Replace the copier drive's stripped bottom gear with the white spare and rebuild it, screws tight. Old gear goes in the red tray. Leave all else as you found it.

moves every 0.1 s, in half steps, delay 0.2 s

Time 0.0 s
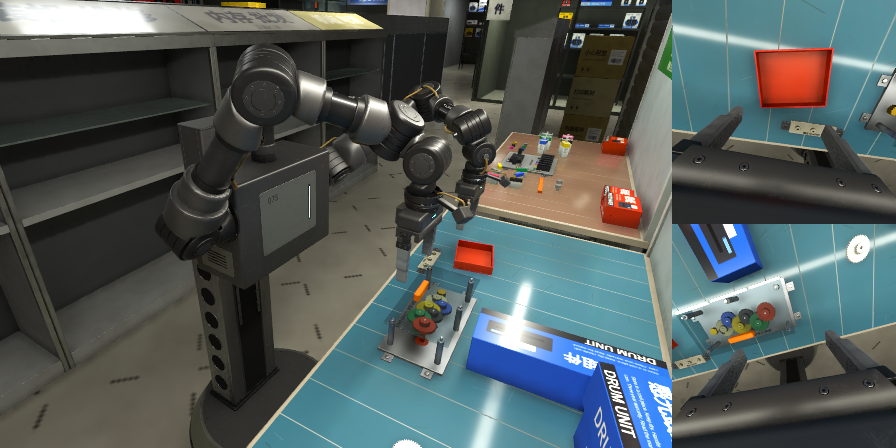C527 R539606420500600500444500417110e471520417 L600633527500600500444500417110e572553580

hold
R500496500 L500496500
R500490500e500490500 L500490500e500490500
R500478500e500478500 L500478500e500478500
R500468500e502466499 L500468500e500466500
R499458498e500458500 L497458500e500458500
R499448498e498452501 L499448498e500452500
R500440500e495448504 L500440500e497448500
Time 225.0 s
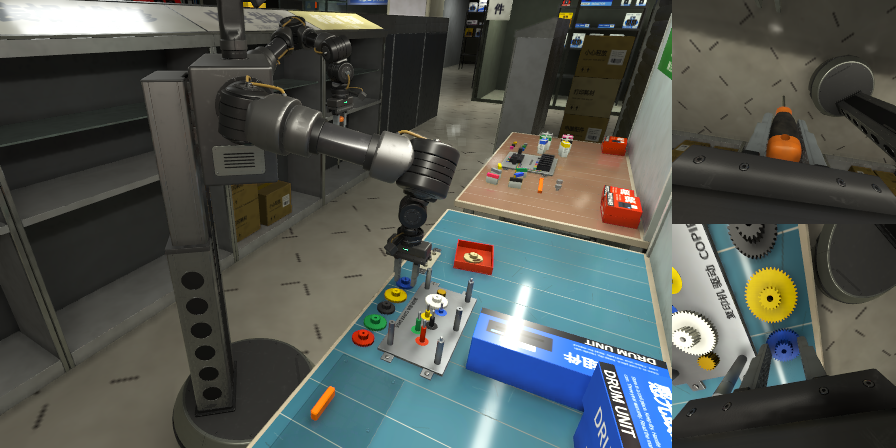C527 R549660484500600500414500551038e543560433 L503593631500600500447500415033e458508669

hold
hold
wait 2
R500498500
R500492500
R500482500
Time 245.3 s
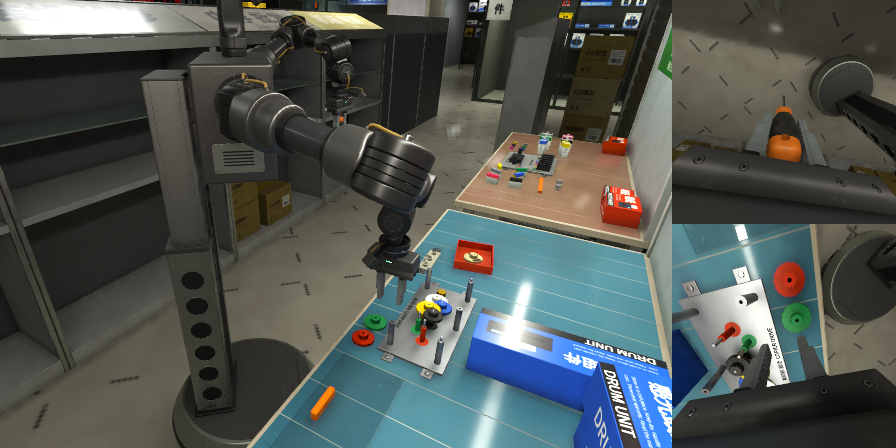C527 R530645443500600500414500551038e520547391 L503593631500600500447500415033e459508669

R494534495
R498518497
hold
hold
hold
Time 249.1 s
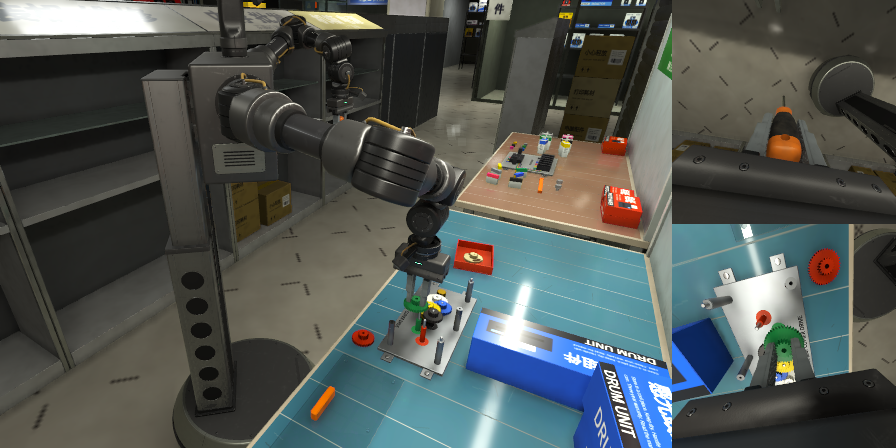C527 R548641436499600500414499551021e520544390 L503593631500600500447500415033e458508669

hold
R500502500
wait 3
R499502498
R499504498
R500508497
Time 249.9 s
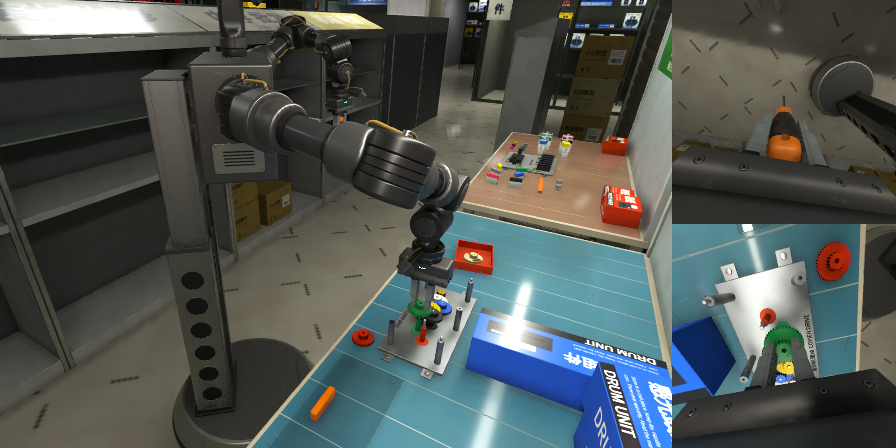C527 R549643436500600500414500551021e520545391 L503593631500600500447500415033e459508669

R500510497
R500510500
R500508500
hold
hold
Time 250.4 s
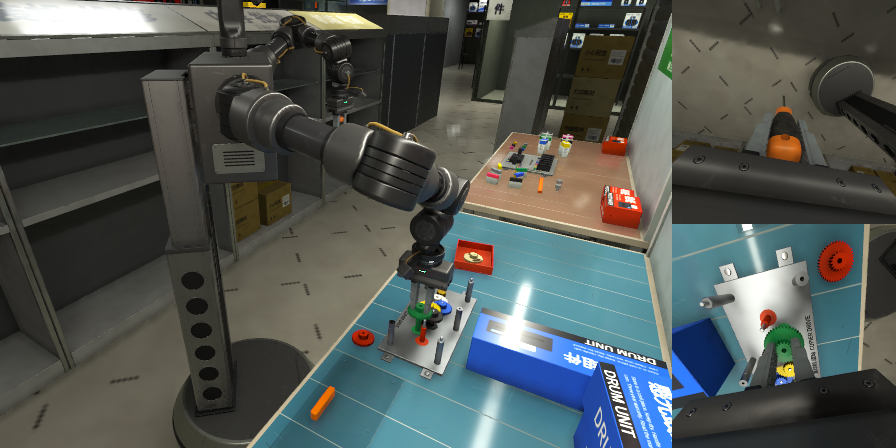C527 R549645435500600500414500551021e520546391 L503593631500600500447500415033e459508669

hold
R500504500
R500510500
R500516500
R500520500
R500516500
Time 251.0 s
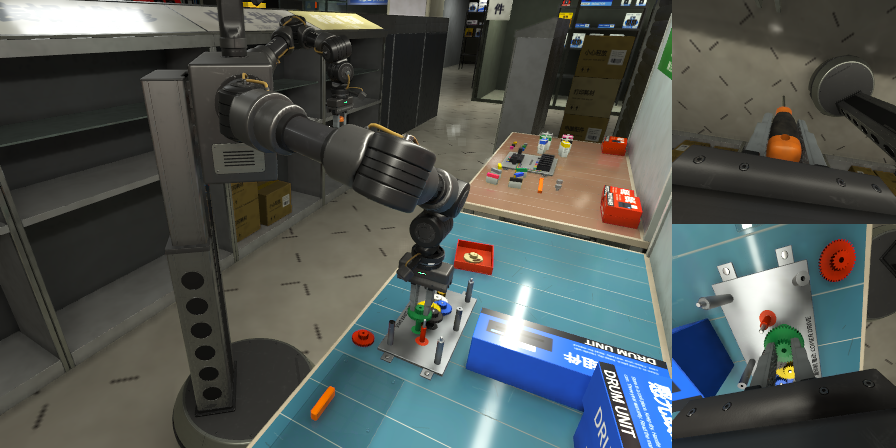C527 R549646435500600500414500551021e521547391 L503593631500600500447500415033e459508669

R498510501500500500517
hold
hold
R500500500
hold
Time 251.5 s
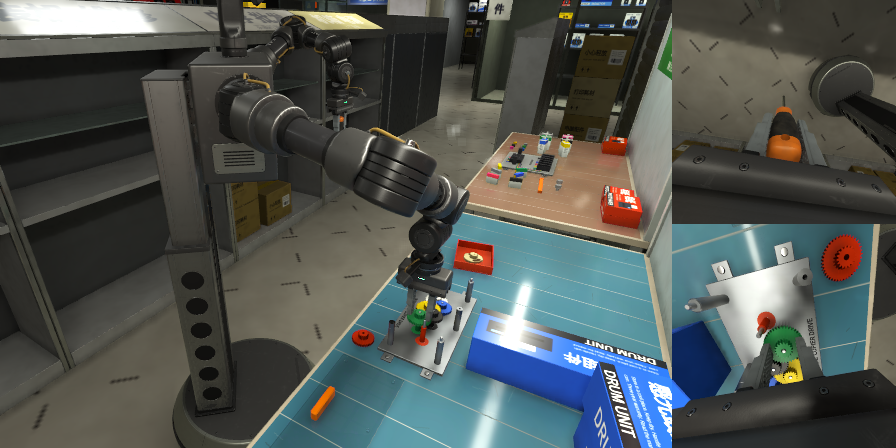C527 R549650435500600500414500551038e521549392 L503593631500600500447500415033e459508669

hold
R499488498
R496476498e495482494
R483460498e489472486
R462456493
R429468488
R402482483
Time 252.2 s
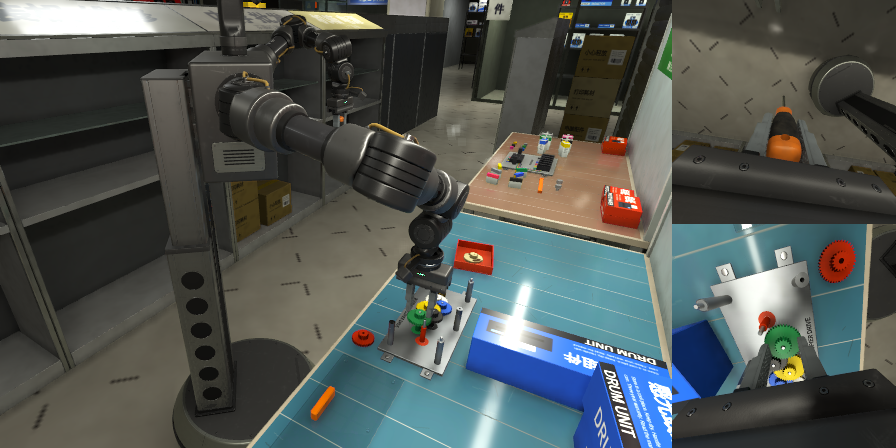C527 R548646435500600500414500551038e520546391 L503593631500600500447500415033e459507669

R384498482
R386508481
R408530484
R434550489
R464562492
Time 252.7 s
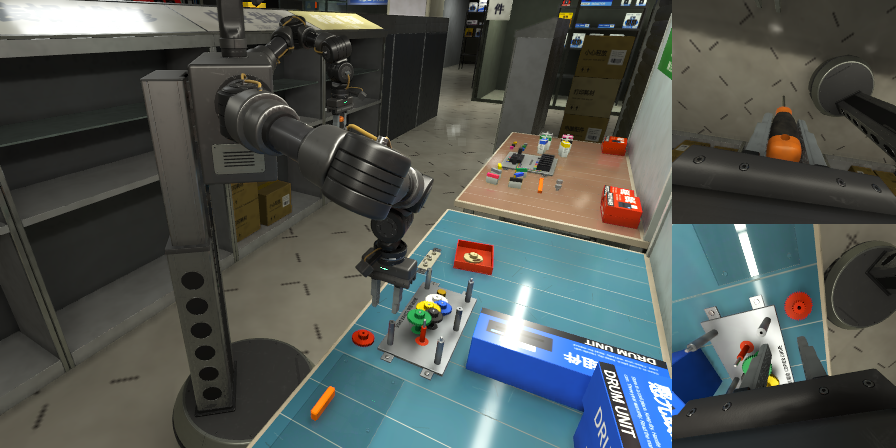C527 R526642432500600500414500551038e508545381 L503593631500600500447500415033e458508669

R485556494500500500500
R496538495e504512505
R498518497
R499506498
hold
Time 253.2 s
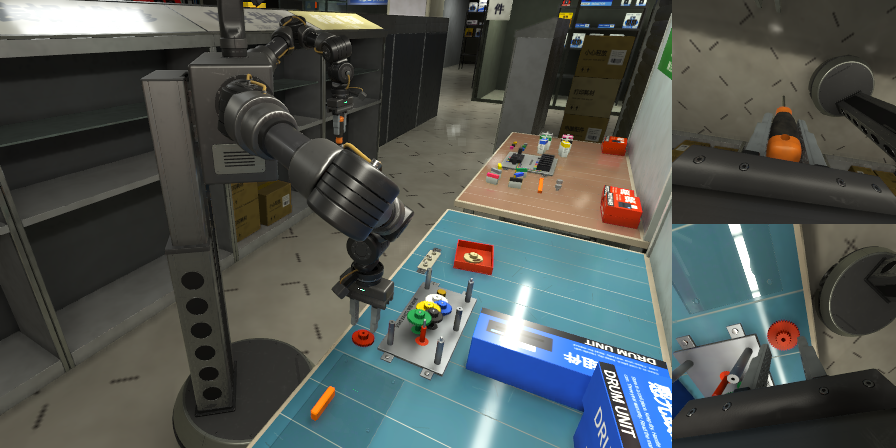C527 R517654430500600500414500551038e505551379 L503593631500600500447500415033e458508669

hold
hold
R502504499
R500510500
R500518500
R499524498
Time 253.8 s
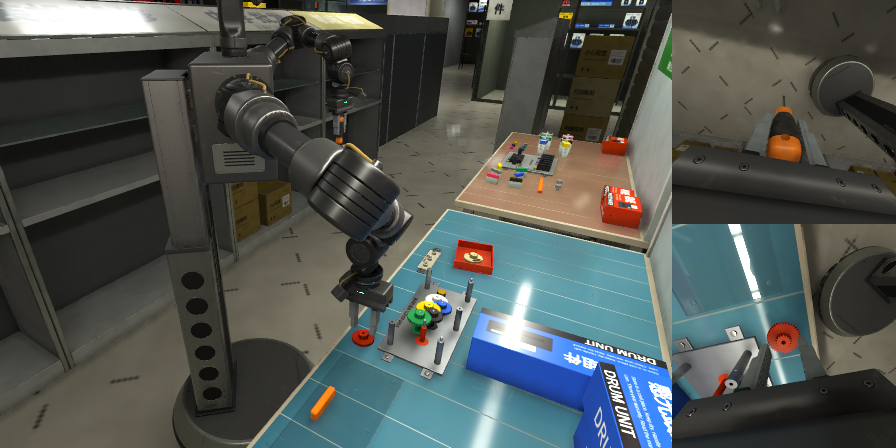C527 R517655429500600500414500551038e505551379 L503593631500600500447500415033e459508669

R500524497
R500518500
hold
hold
hold
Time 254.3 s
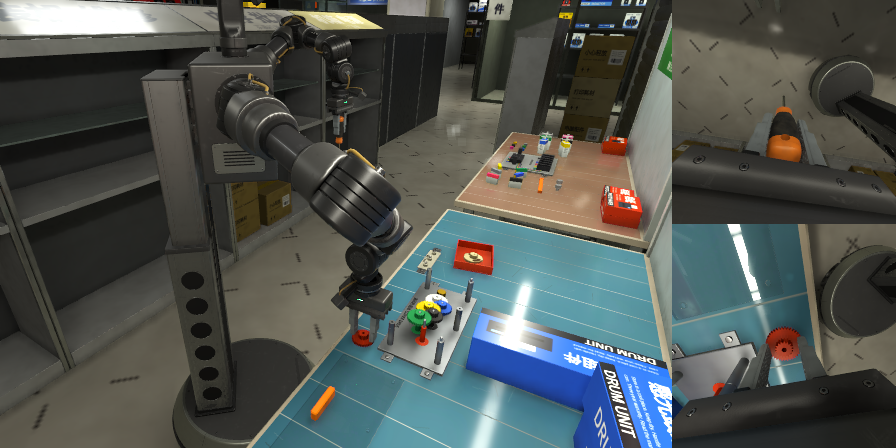C527 R517660429500600500414500551038e506554380 L503593631500600500447500415033e459508669

R500500500500500500462
hold
hold
hold
hold
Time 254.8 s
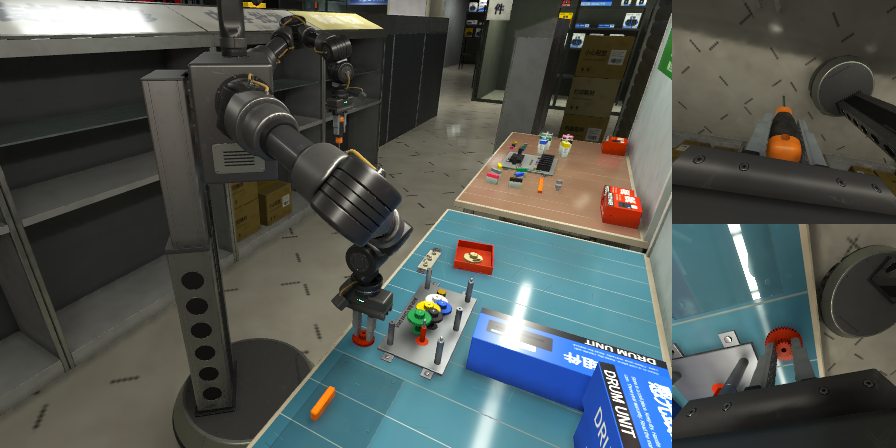C527 R517660429500600500414500551021e506554380 L503593631500600500447500415033e459508669

hold
R499496498
R499488498
R500472500
R500450500
R501430502
R500418500
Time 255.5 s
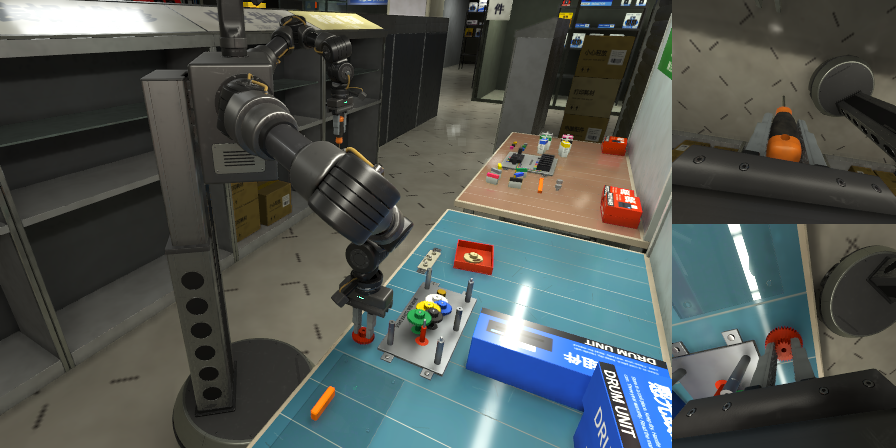C527 R517657429500600500414500551021e506553380 L503593631500600500447500415033e459508669

R514424499
R539440496
R571464494e521476512
R600484493e536480521
R616496491
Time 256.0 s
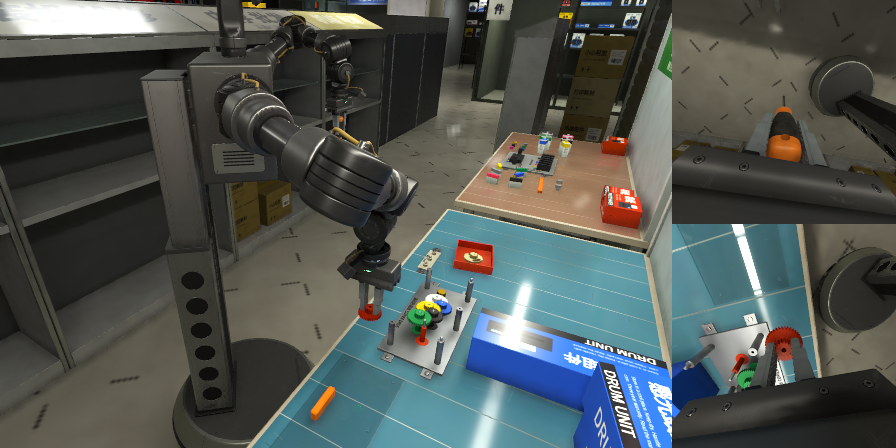C527 R520641429500600500414500551021e503545377 L503593631500600500447500415033e459508669

R618500491
R600504493
R568510494
R538512497
R514510499
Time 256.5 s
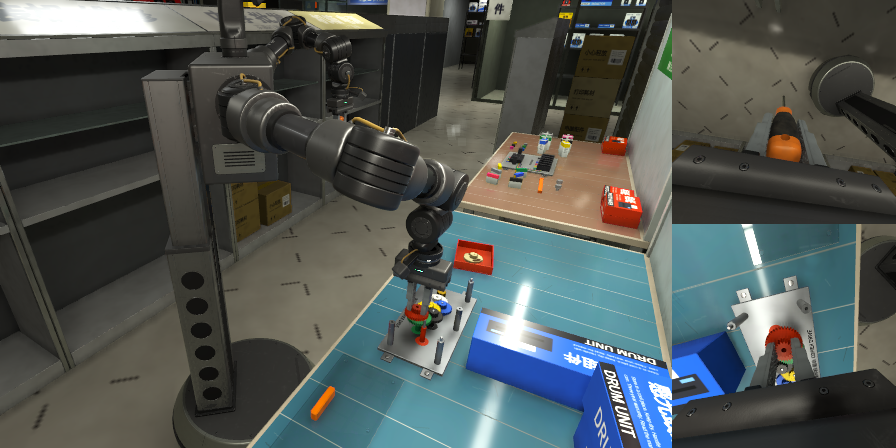C527 R547639427499600500414500551021e513543384 L503593631500600500447500415033e458508669

hold
hold
hold
R500500500
hold
hold
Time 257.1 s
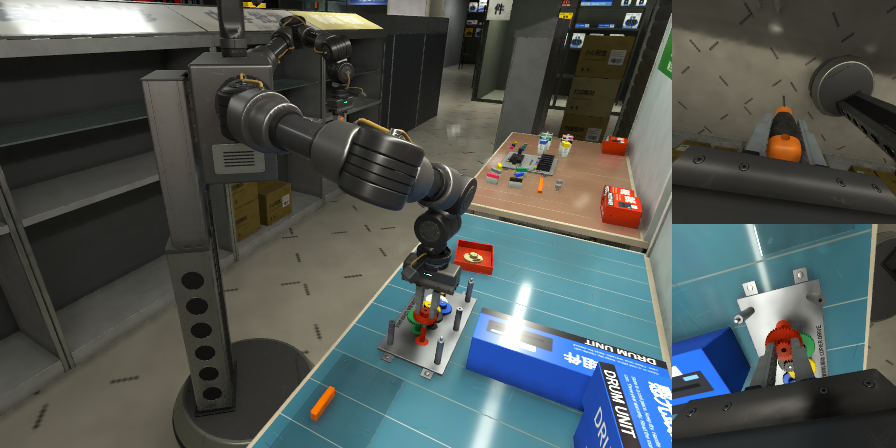C527 R550641427500600500414500551021e515544386 L503593631500600500447500415033e458508669

hold
R500502500
R499504498
R500510497
R500512497
R500510500
R500506500
R500504500
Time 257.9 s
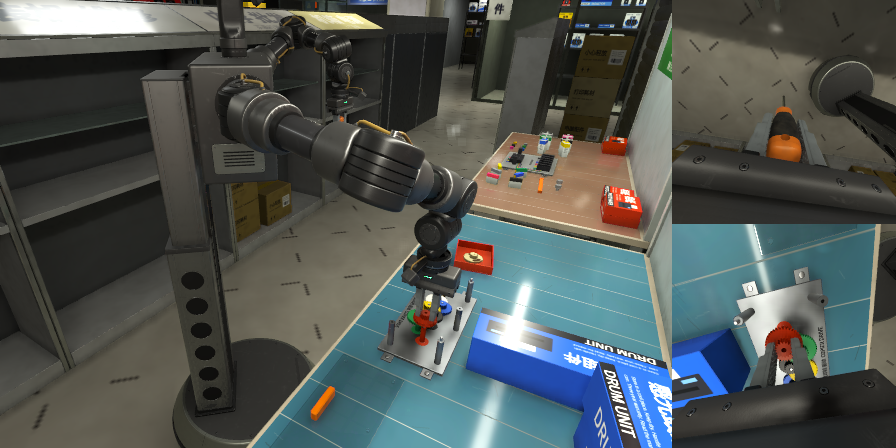C527 R550643426500600500414500551021e515544386 L503593631500600500447500415033e458508669

hold
hold
hold
R500504500
R500510500
R500516500
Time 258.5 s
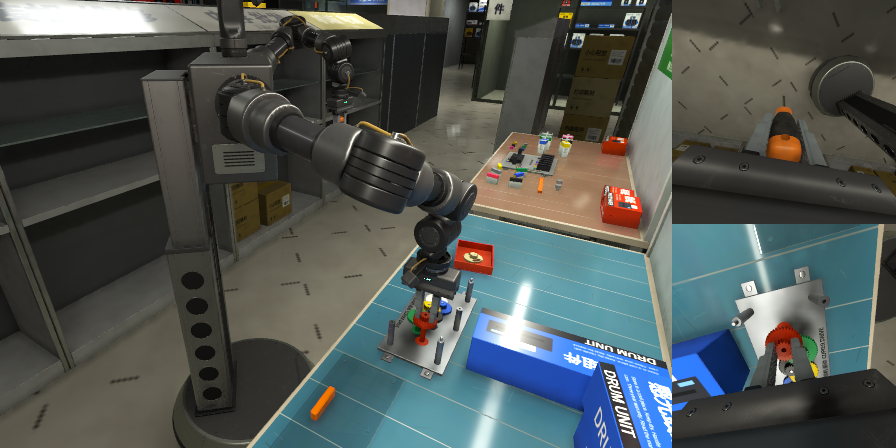C527 R550644426500600500414500551021e516545386 L503593631500600500447500415033e458508669

R500520500
R500516500
R500510500500500500517
hold
hold
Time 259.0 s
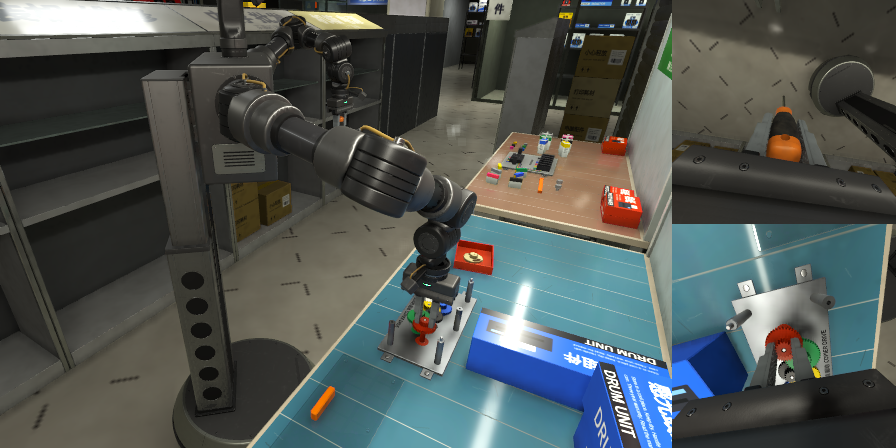C527 R550647426500600500414500551021e516547387 L503593631500600500447500415033e458508669

hold
hold
hold
R497490500
R495480496
R481470484500500500503
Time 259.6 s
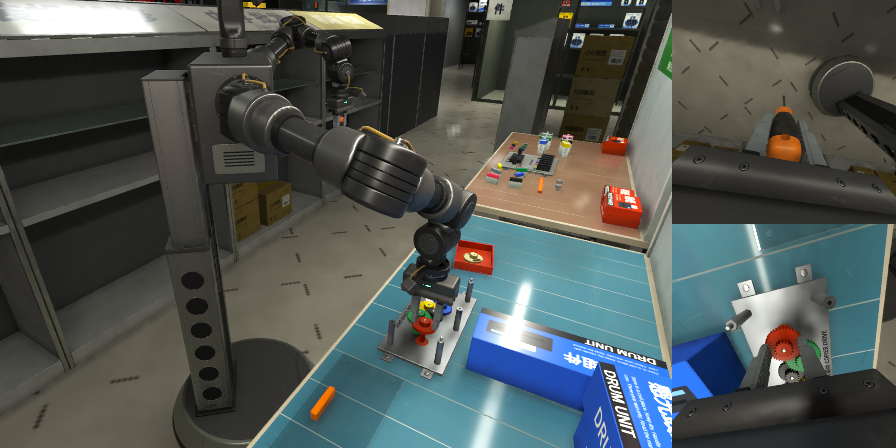C527 R550648426500600500414500551038e516547387 L503593631500600500447500415033e458508669

R463466470
R437476450
R418488434
R404498425
R402500423
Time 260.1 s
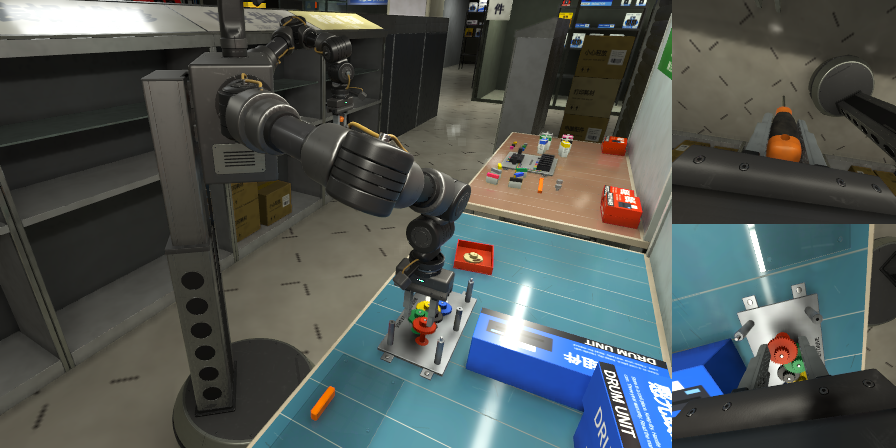C527 R546642423500600500414500551041e509544381 L503593631500600500447500415033e458508669

R402500423
R402500423
R402500423
R404500425e368496474
R406504425
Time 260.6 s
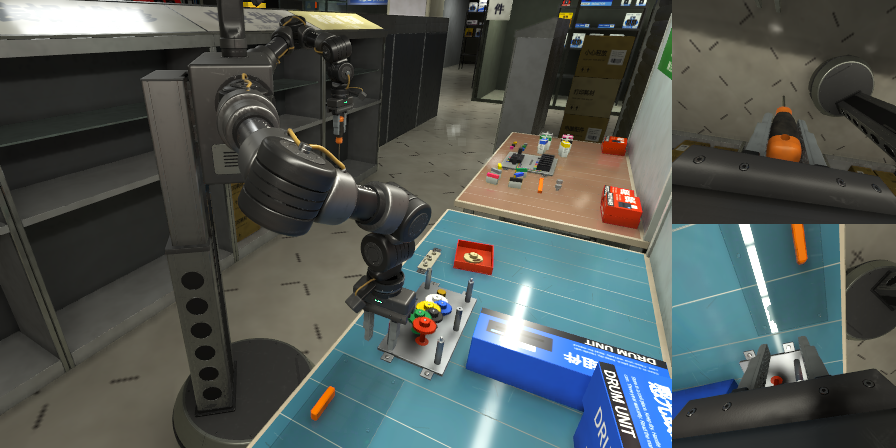C527 R520641403500600500414500551041e481543367 L503593631500600500447500415033e458508669

R413512430
R430532443
R451550462
R476558478
R490554487
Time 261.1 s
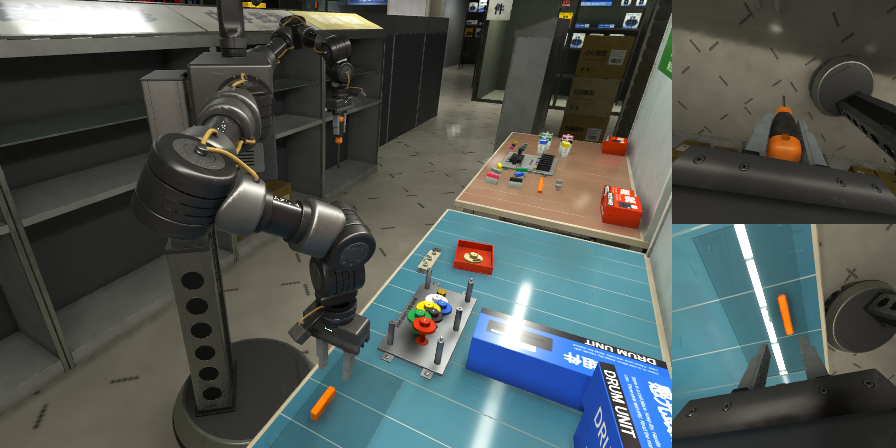C527 R499644386500600500414500551041e453542363 L503593631500600500447500415033e459508669

R498536494
R498518497
hold
hold
hold
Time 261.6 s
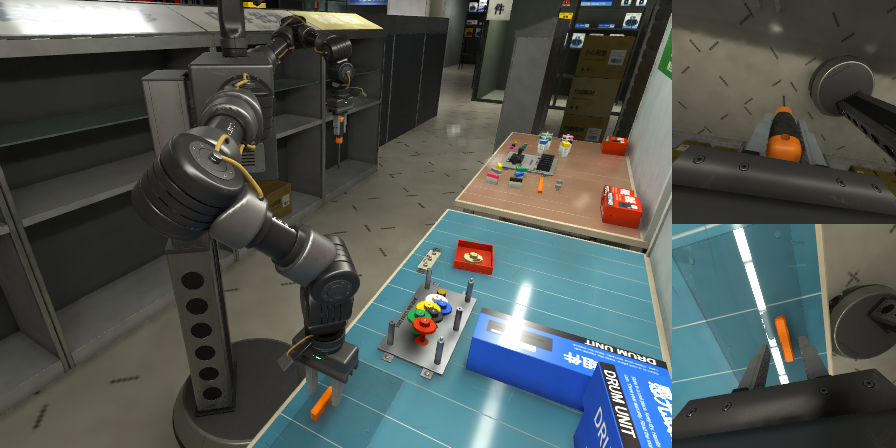C527 R496655383500600500414500551041e455543363 L503593631500600500447500415033e458508669

hold
R500506500e513494500
R498512501e517492500
R496522501e527492500
R496528501e532498503
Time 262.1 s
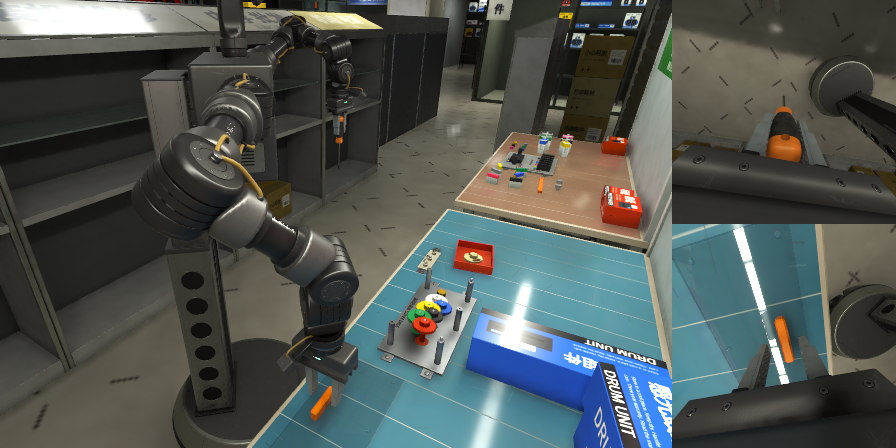C527 R496655383500600500414500551041e456542363 L503593631500600500447500415033e459508669

R497528500e528500501
R498520501e520500500
Re511500502
R498502501
R500500500
